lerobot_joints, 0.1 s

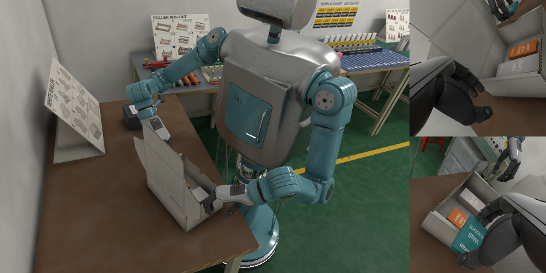R joints 46 36 -41 110 78 -83 -37, 421 -115 125, 0 -1 -100, 2 100 -1, 65, tips 15 7 124, 21 86 125, 4 86 125. L joints 9 14 6 128 49 -90 -31, 418 189 113, 14 -15 -98, -66 72 -21, 29, tips 15 -25 124, 21 -69 125, 4 -69 125. Torso joints 313. Base. Camera 789 501 766, -53 -58 -62, -77 64 7
{"right_j1.pos": 46.5, "right_j2.pos": 35.7, "right_j3.pos": -40.9, "right_j4.pos": 109.6, "right_j5.pos": 77.8, "right_j6.pos": -83.5, "right_j7.pos": -36.7, "right_grip.pos": 67, "right_thumb_x.pos": 15.3, "right_thumb_y.pos": 6.7, "right_thumb_z.pos": 124.4, "right_index_x.pos": 20.6, "right_index_y.pos": 86.2, "right_index_z.pos": 125.3, "right_middle_x.pos": 3.9, "right_middle_y.pos": 86.3, "right_middle_z.pos": 125.3, "left_j1.pos": 9.1, "left_j2.pos": 13.7, "left_j3.pos": 6.3, "left_j4.pos": 128.3, "left_j5.pos": 48.6, "left_j6.pos": -90.3, "left_j7.pos": -31.2, "left_grip.pos": 31, "left_thumb_x.pos": 15.1, "left_thumb_y.pos": -24.6, "left_thumb_z.pos": 124.1, "left_index_x.pos": 21.0, "left_index_y.pos": -68.7, "left_index_z.pos": 125.0, "left_middle_x.pos": 3.7, "left_middle_y.pos": -69.1, "left_middle_z.pos": 124.9, "t1.pos": 313.3, "forward.pos": 0.0, "left.pos": 0.0, "turn_left.pos": 0.0}

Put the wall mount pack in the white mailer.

{"right_j1.pos": 47.9, "right_j2.pos": 28.6, "right_j3.pos": -45.5, "right_j4.pos": 108.0, "right_j5.pos": 72.4, "right_j6.pos": -82.3, "right_j7.pos": -32.7, "right_grip.pos": 52, "right_thumb_x.pos": 16.2, "right_thumb_y.pos": 27.6, "right_thumb_z.pos": 122.5, "right_index_x.pos": 20.3, "right_index_y.pos": 74.0, "right_index_z.pos": 124.5, "right_middle_x.pos": 4.3, "right_middle_y.pos": 77.1, "right_middle_z.pos": 124.2, "left_j1.pos": 9.1, "left_j2.pos": 13.7, "left_j3.pos": 6.4, "left_j4.pos": 128.3, "left_j5.pos": 48.7, "left_j6.pos": -90.2, "left_j7.pos": -31.2, "left_grip.pos": 30, "left_thumb_x.pos": 15.2, "left_thumb_y.pos": -24.4, "left_thumb_z.pos": 124.1, "left_index_x.pos": 21.0, "left_index_y.pos": -68.8, "left_index_z.pos": 125.0, "left_middle_x.pos": 3.7, "left_middle_y.pos": -69.1, "left_middle_z.pos": 124.9, "t1.pos": 313.3, "forward.pos": -0.1, "left.pos": 0.0, "turn_left.pos": 0.0}
